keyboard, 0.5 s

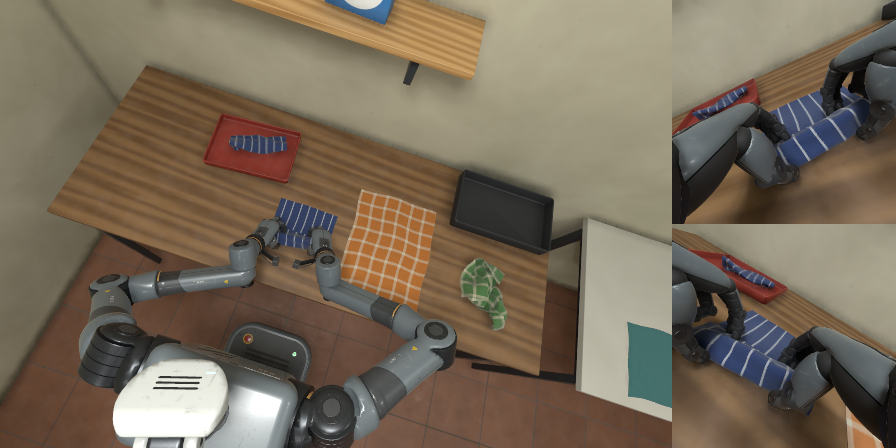R 41 1126 326, -22 97 13, 13 -10 99, 39, tips 17 18 124, 26 74 125, 6 73 125, -13 40 67. L -70 1125 342, 27 96 5, -21 11 -97, 43, tips 17 -20 124, 26 -74 125, 6 -84 125, -13 -41 67. Base. Camera 1146, 11 94 33, 99 -11 0

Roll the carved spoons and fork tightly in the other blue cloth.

R> f1 s5 e1 x20 thumb 0 8 -1 index -1 -7 -1 middle 0 -8 -2 ring 0 0 -3 L> r1 s3 k1 e1 j1 x21 thumb 0 -9 -1 index -1 5 -1 middle 0 9 0 ring 0 0 -5
